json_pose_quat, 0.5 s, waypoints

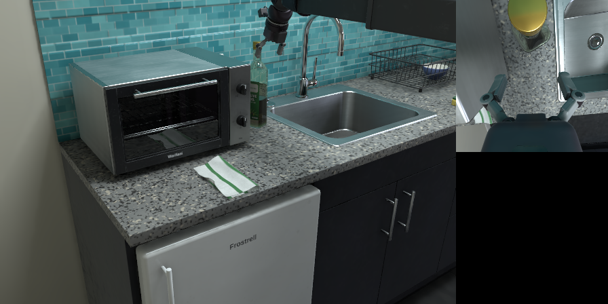R -15 -1042 257, -3 -39 -92, -100 9 0, 70. Camera 843 60 553, -49 -77 -41, -84 54 -1
{"arm": {"position": [-0.015, -1.042, 0.257], "rotation": [0.147, 0.663, -0.722, 0.134], "gripper": 0.070}}

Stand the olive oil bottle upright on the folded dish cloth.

{"arm": {"position": [-0.022, -1.109, 0.243], "rotation": [0.057, 0.675, -0.734, 0.051]}}
